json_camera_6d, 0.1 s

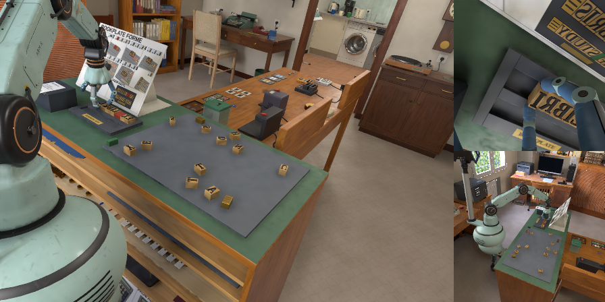R -496 -192 1186, -13 81 57, 81 41 -41, 93, tips 0 -111 126, 23 13 147, -22 13 147. Base. Camera 1412, 14 -85 -51
{"arm": {"position": [-0.496, -0.192, 1.186], "rotation": [0.570, -0.408, 0.714, 0.812, 0.412, -0.413], "gripper": 0.093, "thumb": [0.000, -0.111, 0.126], "index": [0.023, 0.013, 0.147], "middle": [-0.022, 0.013, 0.147]}, "base": [0.000, 0.000, 0.000]}

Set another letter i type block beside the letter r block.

{"arm": {"position": [-0.495, -0.191, 1.187], "rotation": [0.566, -0.380, 0.732, 0.811, 0.416, -0.412], "gripper": 0.078, "thumb": [0.000, -0.111, 0.126], "index": [0.015, 0.012, 0.145], "middle": [-0.015, 0.012, 0.145]}, "base": [0.000, 0.000, 0.000]}
